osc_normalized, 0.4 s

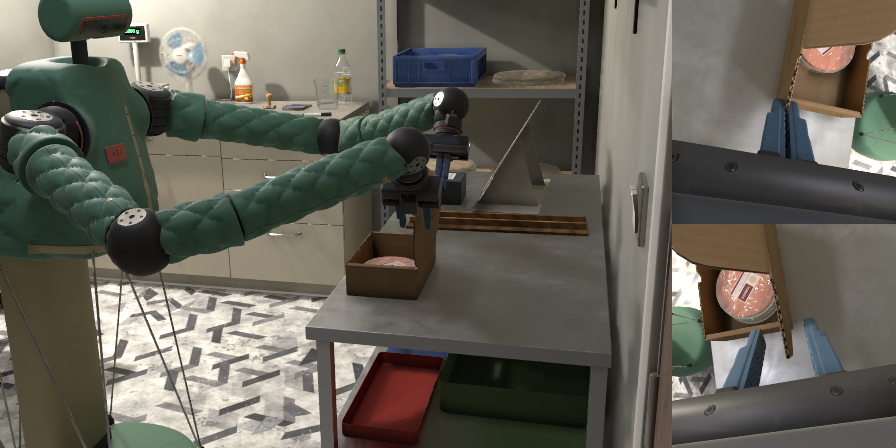R 918 -161 187, -5 57 -82, 100 5 -2, 40. L 915 144 188, -3 -57 -82, -100 -1 4, 2. Base. Camera 1244 -1704 666, -29 91 -29, 95 29 -4

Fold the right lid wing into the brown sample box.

[0.000, -0.001, 0.002, 0.000, 0.000, 0.000, 0.99, 0.000, 0.000, 0.000, 0.000, 0.000, 0.000, 1.00, 0.000, 0.000, 0.000]
